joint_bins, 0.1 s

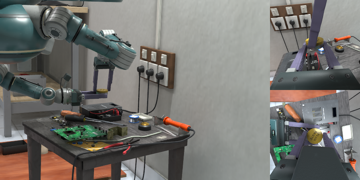R joints 41 52 -42 112 64 -88 4, 362 -200 146, 22 18 -96, 64 -76 0, 49. L joints 26 -5 -78 58 70 26 139, 361 -204 120, 64 -77 -1, -77 -64 0, 46. Torso joints 227. Camera -1234 -921 504, 92 33 -20, 34 -94 3

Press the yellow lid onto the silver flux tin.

128 128 128 128 128 128 128 126 128 128 128 128 128 128 128 210 128
